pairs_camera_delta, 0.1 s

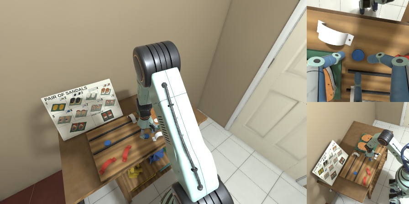R -47 199 816, 1 76 65, -98 14 -15, 57, tips 0 -44 145, 29 16 134, -29 16 134. Base. Camera 737, 0 -76 -65

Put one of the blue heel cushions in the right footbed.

position x=-1 y=+4 z=+1 rotation rx=-0.2 ry=-0.1 rz=+0.2 grip=-9 thumb thumb_x=+0 thumb_y=+11 thumb_z=-12 index index_x=-1 index_y=-1 index_z=-1 middle middle_x=+1 middle_y=-1 middle_z=-1 | base forward=+0 left=+0 turn_left=+0.0
